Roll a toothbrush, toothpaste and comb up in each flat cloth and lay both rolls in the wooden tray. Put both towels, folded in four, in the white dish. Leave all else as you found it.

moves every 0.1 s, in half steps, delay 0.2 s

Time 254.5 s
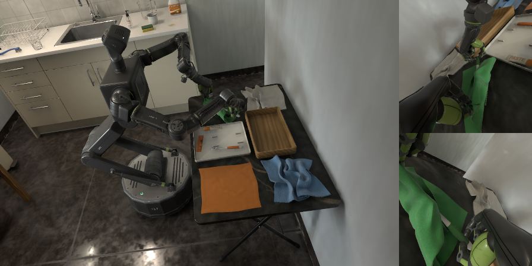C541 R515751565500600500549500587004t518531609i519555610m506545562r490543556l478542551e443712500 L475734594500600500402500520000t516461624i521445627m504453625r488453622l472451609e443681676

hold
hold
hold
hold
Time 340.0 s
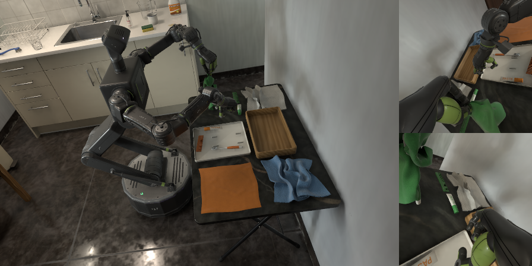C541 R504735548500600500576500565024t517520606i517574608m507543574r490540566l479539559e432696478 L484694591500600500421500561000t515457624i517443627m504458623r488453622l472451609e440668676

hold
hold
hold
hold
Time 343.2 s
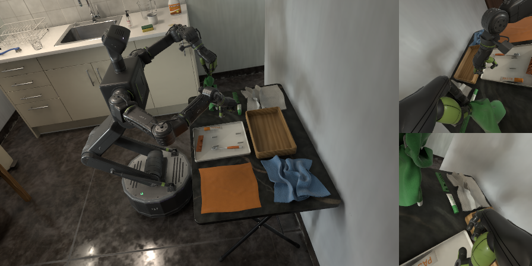C541 R504735548500600500576500565024t517520606i517574608m507543574r490540566l479539559e432696478 L484694591500600500421500561000t515457624i517443627m504458623r488453622l472451609e440668676

hold
hold
hold
hold
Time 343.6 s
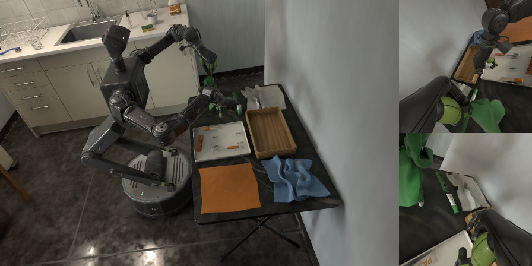C541 R504735548500600500576500565024t517520606i517574608m507543574r490540566l479539559e432696478 L484694591500600500421500561000t515457624i517443627m504458623r488453622l472451609e440668676

hold
hold
hold
hold
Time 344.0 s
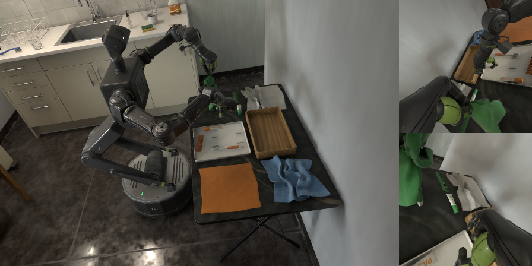C541 R504735548500600500576500565024t517520606i517574608m507543574r490540566l479539559e432696478 L484694591500600500421500561000t515457624i517443627m504458623r488453622l472451609e440668676

L500498497
L508498483
L516498466
L520500458
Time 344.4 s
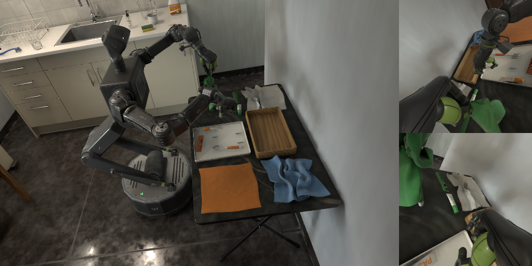C541 R504735548500600500576500565024t517520606i517574608m507543574r490540566l479539559e432696478 L484694590500600500421500561000t515457624i517443627m504458623r488453622l472451609e441668674

L519500460
L515500470
L511500477
L507502484
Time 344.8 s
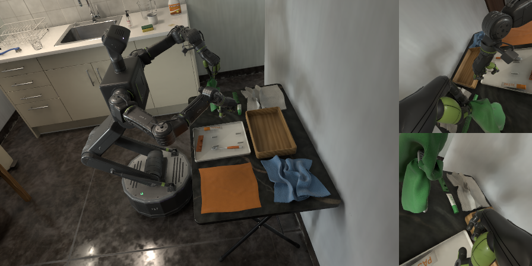C541 R504736548500600500576500565024t517520606i517574608m507543574r490540566l479539559e432696478 L489695581499600500421499561000t515457624i517443627m504458623r488453622l472451609e445667665

L504502490
L501506496
L497510500
L497514503
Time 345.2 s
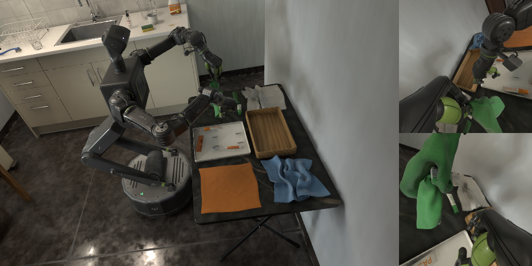C541 R504735548500600500576500565024t517520606i517574608m507543574r490540566l479539559e432696478 L490696578500600500421500561000t515457624i517443627m504458623r488453622l472451609e446668663

L499516504
L499516510
L499512518
L502510532
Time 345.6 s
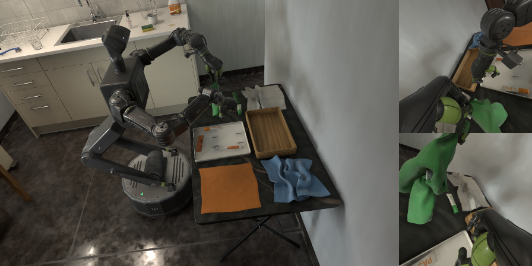C541 R504735548500600500576500565024t517520606i517574608m507543574r490540566l479539559e432696478 L490699578500600500421500561000t515457624i517443627m504458623r488453622l472451609e446670664

L506510544
L506512552e487508537
L506512555
L504512551
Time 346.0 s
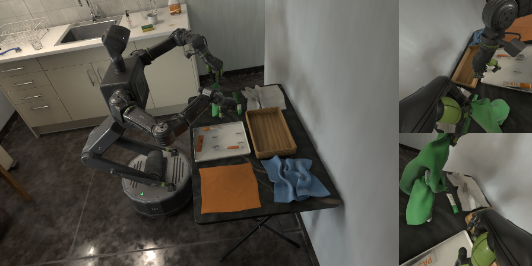C541 R504735548500600500576500565024t517520606i517574608m507543574r490540566l479539559e432696478 L492702586500600500421500561000t515457624i517443627m504458623r488453622l472451609e444672671

L504514545
L503516541
L501520537
L501522534
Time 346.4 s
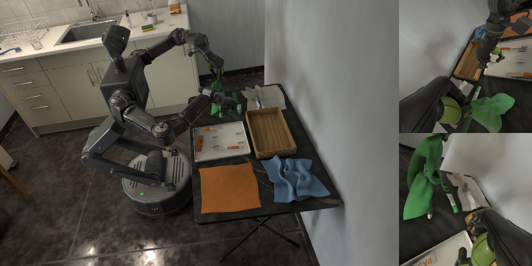C541 R504735548500600500576500565024t517520606i517574608m507543574r490540566l479539559e432696478 L493706596500600500421500561000t515457624i517443627m504458623r488453622l472451609e441676679

L501522534
L500526533
L500526533
L501528528
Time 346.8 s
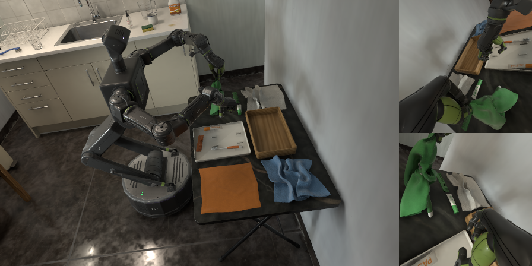C541 R504735548500600500576500565024t517520606i517574608m507543574r490540566l479539559e432696478 L494711604500600500421500561000t515457624i517443627m504458623r488453622l472451609e438680685

L499528524
L498528520
L498526517
L499524513e492508512
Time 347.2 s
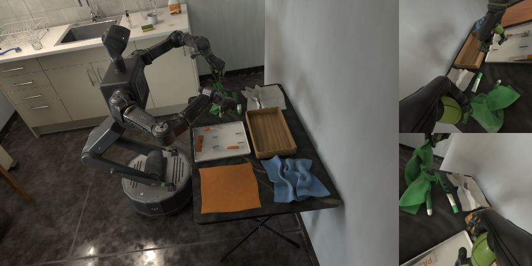C541 R504735548500600500576500565024t517520606i517574608m507543574r490540566l479539559e432696478 L494718609500600500421500561000t515457624i517443627m504458623r488453622l472451609e435684689

L499526510e496504504
L497526509501502499500e497508503
L497526509
L497524506500500500500
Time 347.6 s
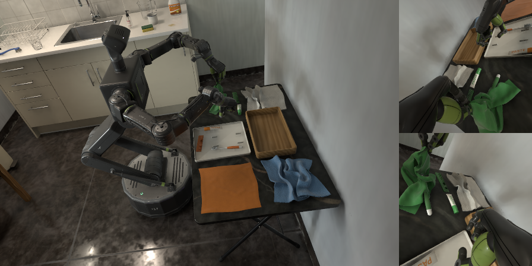C541 R504736548500600500576500565024t517520606i517574608m507543574r490540566l479539559e433697478 L494724612500600500421500561000t515457624i517443627m504458623r488453622l472451609e434686691

L497528506
L499528504
L499524501
L497514500
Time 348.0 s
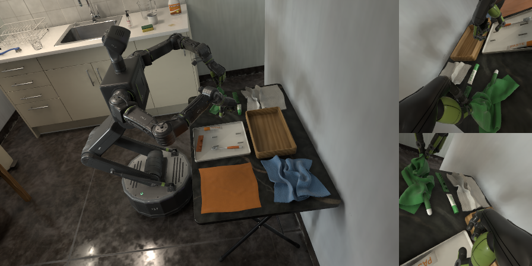C541 R504735548500600500576500565024t517520606i517574608m507543574r490540566l479539559e433697478 L494730613500600500421500561000t515457624i517443627m504458623r488453622l472451609e433689692

hold
L499498501
hold
hold
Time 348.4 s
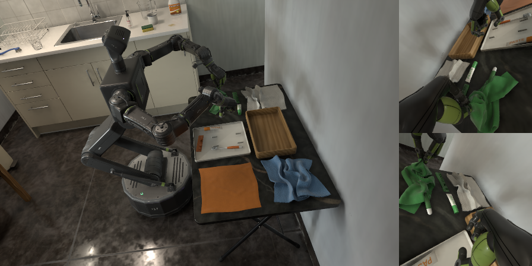C541 R504735548500600500576500565024t517520606i517574608m507543574r490540566l479539559e433697478 L494733614500600500421500561000t515457624i517443627m504458623r488453622l472451609e433690692

hold
hold
hold
hold
hold
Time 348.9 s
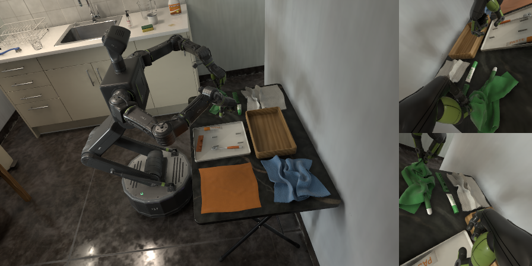C541 R504735548500600500576500565024t517520606i517574608m507543574r490540566l479539559e433697478 L494733614500600500421500561000t515457624i517443627m504458623r488453622l472451609e433690692

hold
hold
hold
hold
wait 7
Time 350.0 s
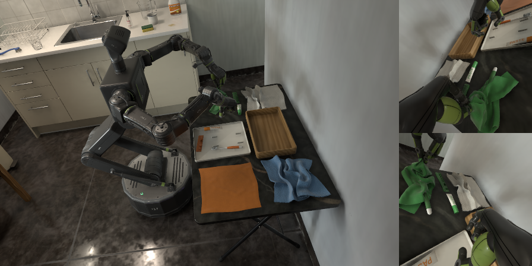C541 R504735548500600500576500565024t517520606i517574608m507543574r490540566l479539559e433697478 L494733614500600500421500561000t515457624i517443627m504458623r488453622l472451609e433690692

hold
hold
hold
hold
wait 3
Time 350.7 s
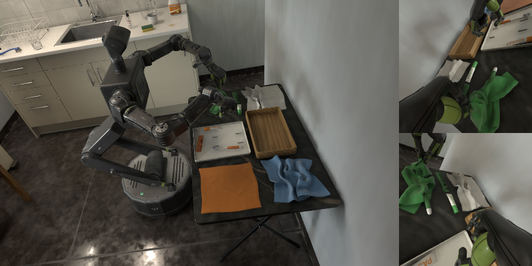C541 R504735548500600500576500565024t517520606i517574608m507543574r490540566l479539559e433697478 L494733614500600500421500561000t515457624i517443627m504458623r488453622l472451609e433690692

hold
hold
hold
hold
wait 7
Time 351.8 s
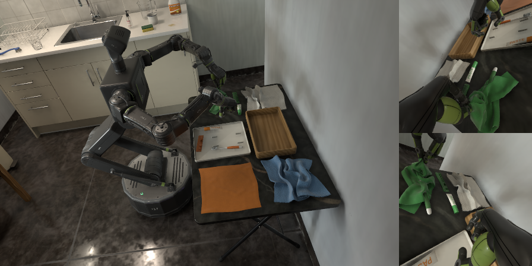C541 R504735548500600500576500565024t517520606i517574608m507543574r490540566l479539559e433697478 L494733614500600500421500561000t515457624i517443627m504458623r488453622l472451609e433690692

hold
hold
hold
hold
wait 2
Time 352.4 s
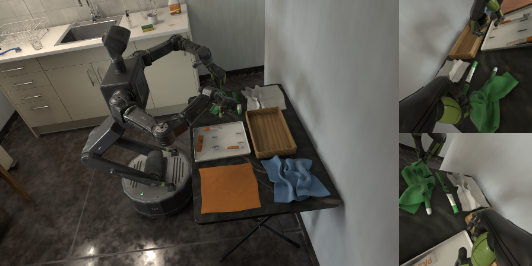C541 R504735548500600500576500565024t517520606i517574608m507543574r490540566l479539559e433697478 L494733614500600500421500561000t515457624i517443627m504458623r488453622l472451609e433690692

hold
hold
hold
hold
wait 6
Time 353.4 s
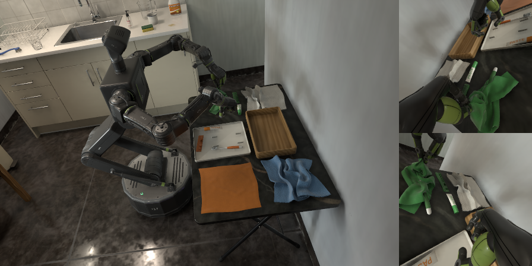C541 R504735548500600500576500565024t517520606i517574608m507543574r490540566l479539559e433697478 L494733614500600500421500561000t515457624i517443627m504458623r488453622l472451609e433690692

hold
hold
hold
hold
hold
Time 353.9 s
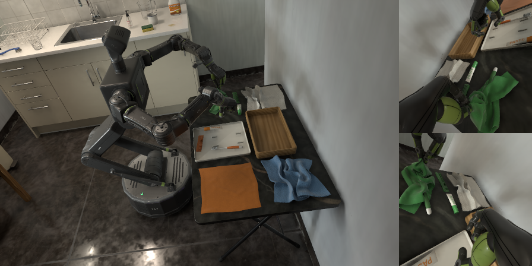C541 R504735548500600500576500565024t517520606i517574608m507543574r490540566l479539559e433697478 L494733614500600500421500561000t515457624i517443627m504458623r488453622l472451609e433690692

hold
hold
hold
hold
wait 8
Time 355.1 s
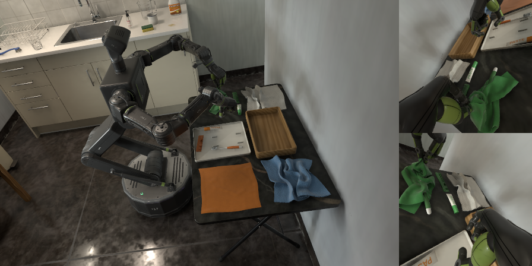C541 R504735548500600500576500565024t517520606i517574608m507543574r490540566l479539559e433697478 L494733614500600500421500561000t515457624i517443627m504458623r488453622l472451609e433690692

hold
hold
hold
hold
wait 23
